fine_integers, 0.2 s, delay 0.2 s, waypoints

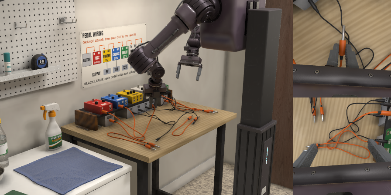R 442 -271 185, -10 46 -88, 98 21 0, 110. L 433 47 98, 24 -19 -95, -62 -79 0, 14. Base. Camera -833 1639 741, 61 -74 -28, -77 -64 1
44169,-27114,18454,-17189,-21201,-4232,10964,43306,4676,9765,28405,-9777,4489,1352,0,0,0

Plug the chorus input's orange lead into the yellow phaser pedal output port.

44142,-27137,18456,-17282,-21135,-4195,10964,49803,-1631,11765,30809,-1708,4963,10,-18,1,-2
